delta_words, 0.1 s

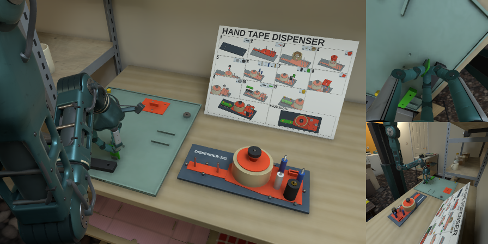R -206 558 578, 0 100 0, -31 0 -95, 3, tips 0 -13 152, 8 5 152, -6 4 153. Base. Camera 614, -1 63 78, 100 1 0

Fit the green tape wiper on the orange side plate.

R up 4 close 3t500514493i485490490m514492489 B500500500
